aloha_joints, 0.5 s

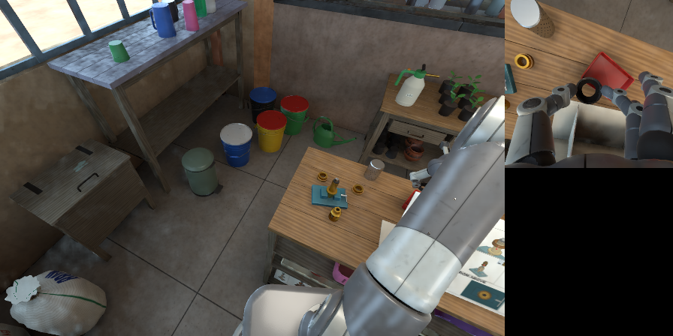R joints 38 46 -7 83 2 48 34, 578 -457 1004, 19 -8 -98, -16 -99 5, 42, tips 0 -34 175, 30 95 176, 0 32 177, -30 94 176. Torso joints 859. Base. Head 4 50. Camera 17 161 1724, 64 5 -77, 7 -100 0
[0.667, 0.795, -0.126, 1.451, 0.030, 0.830, 0.589, 0.27, 0.000, -0.034, 0.175, 0.030, 0.095, 0.176, 0.000, 0.032, 0.177, -0.030, 0.094, 0.176, 0.859, 0.000, 0.000, 0.000, 0.070, 0.874]

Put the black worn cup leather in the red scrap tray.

[0.745, 1.053, -0.155, 1.123, -0.027, 0.960, 0.497, 0.18, 0.000, -0.003, 0.163, 0.030, 0.095, 0.177, 0.000, -0.015, 0.155, -0.030, 0.094, 0.176, 0.859, 0.000, 0.000, 0.000, 0.070, 0.874]
